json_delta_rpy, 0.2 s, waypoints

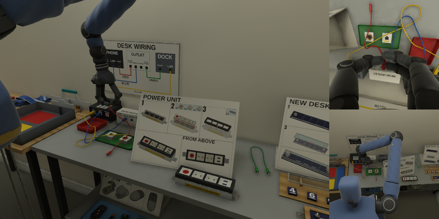R 682 -49 171, 1 -16 -99, 4 99 -16, 0, tips 0 -13 159, 15 5 160, -15 13 161. Base. Camera -187 -763 593, 83 40 -38, 43 -90 0

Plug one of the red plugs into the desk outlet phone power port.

{"arm": {"position": {"x": 22.7, "y": 16.8, "z": -47.4}, "rotation": {"roll": -0.8, "pitch": -0.7, "yaw": 0.0}, "thumb": {"thumb_x": 0.0, "thumb_y": 7.7, "thumb_z": -4.3}, "index": {"index_x": 0.0, "index_y": -5.9, "index_z": -3.9}, "middle": {"middle_x": 0.0, "middle_y": -7.8, "middle_z": -3.8}}}
